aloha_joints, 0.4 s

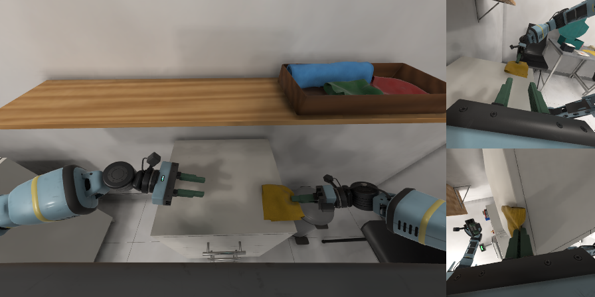R joints 63 67 -76 90 -25 50 -29, 417 -273 765, 11 91 -40, 0 -41 -91, 2. L joints 76 58 -77 120 129 -29 -75, 394 68 911, 2 -95 -31, -100 -1 -4, 34. Torso joints 417. Base. Head 0 49. Camera 186 0 1322, 66 0 -75, 0 -100 0
[1.331, 1.012, -1.336, 2.091, 2.244, -0.501, -1.305, 0.31, 1.098, 1.174, -1.323, 1.564, -0.442, 0.875, -0.499, 0.02, 0.417, 0.000, 0.000, 0.000, 0.002, 0.851]

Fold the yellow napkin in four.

[1.329, 1.013, -1.335, 2.091, 2.245, -0.501, -1.306, 0.31, 1.027, 1.092, -1.267, 1.387, -0.300, 1.079, -0.628, 0.03, 0.418, 0.000, 0.000, 0.000, 0.002, 0.849]
